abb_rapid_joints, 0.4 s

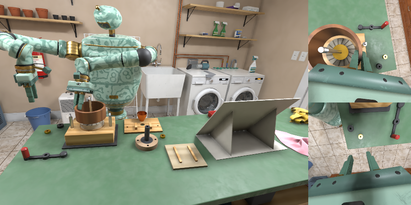R joints 126 68 -118 115 -113 102 -89, 426 -344 194, 0 0 -100, 98 20 0, 40. L joints 102 -8 -100 91 91 -92 -63, 459 -146 158, 48 -14 -87, -27 -96 0, 10. Torso joints 314. Base. Camera 1195 81 493, -90 18 -39, 17 98 6
T_ROB_R: MoveAbsJ [125.9,68.4,-117.7,115.4,-113.5,101.9,-88.9], vmax, fine, tool0;
T_ROB_R: g_MoveTo 39.9;
T_ROB_L: MoveAbsJ [102.2,-8.5,-100.0,91.2,90.9,-92.2,-63.0], vmax, fine, tool0;
T_ROB_L: g_MoveTo 9.9;
Set_torso [313.9];
Set_base [0.0,0.0,0.0];

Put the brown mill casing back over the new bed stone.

T_ROB_L: MoveAbsJ [98.7,-9.0,-102.8,90.3,86.3,-90.3,-62.5], vmax, fine, tool0;
T_ROB_L: g_MoveTo 0.1;
Set_base [0.0,0.1,0.0];
